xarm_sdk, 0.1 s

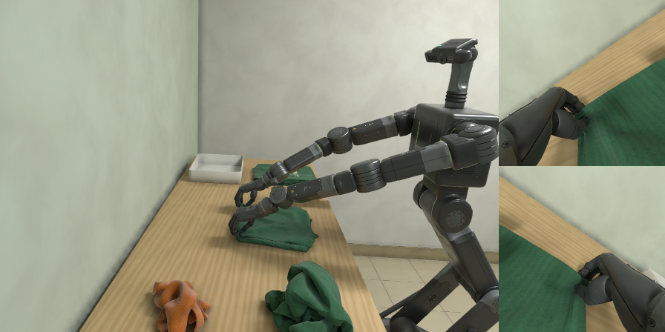R 725 -161 32, 24 10 -97, 97 -1 24, 3, tips 18 41 123, 23 60 126, 4 59 126, -13 54 122, -28 56 109. L 726 67 32, 24 -11 -97, -97 1 -24, 3, tips 19 -42 122, 22 -61 126, 4 -59 125, -13 -56 122, -28 -57 109. Base. Camera 669 1338 678, 2 -96 -29, -100 -4 5
right.set_servo_cartesian([724.8, -161.2, 32.5, 166.0, -5.7, 91.0])
right.set_gripper_position(30)
right.move_thumb(17.7, 40.9, 122.9)
right.move_index(22.9, 59.8, 126.4)
right.move_middle(3.6, 58.8, 125.9)
right.move_ring(-12.9, 54.0, 121.7)
right.move_little(-27.7, 56.1, 109.3)
left.set_servo_cartesian([725.8, 67.1, 32.0, -166.0, -5.8, -91.9])
left.set_gripper_position(26)
left.move_thumb(18.7, -42.1, 122.2)
left.move_index(21.7, -61.1, 126.1)
left.move_middle(3.5, -59.0, 125.5)
left.move_ring(-12.9, -55.8, 122.0)
left.move_little(-27.8, -57.0, 108.9)
base.move(0.0, 0.0, 0.0)

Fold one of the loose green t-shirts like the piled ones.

right.set_servo_cartesian([727.8, -160.4, 32.6, 165.9, -5.7, 91.0])
right.set_gripper_position(127)
right.move_thumb(14.7, 27.9, 123.9)
right.move_index(19.9, 63.8, 124.3)
right.move_middle(4.6, 63.8, 124.9)
right.move_ring(-11.9, 62.0, 121.7)
right.move_little(-27.7, 66.1, 109.3)
left.set_servo_cartesian([729.5, 66.8, 32.9, -166.0, -5.7, -91.8])
left.set_gripper_position(158)
left.move_thumb(14.7, -26.1, 124.2)
left.move_index(20.7, -65.1, 125.1)
left.move_middle(4.5, -66.0, 125.5)
left.move_ring(-11.9, -64.8, 121.0)
left.move_little(-27.8, -66.0, 108.9)
base.move(0.1, -0.3, 0.0)
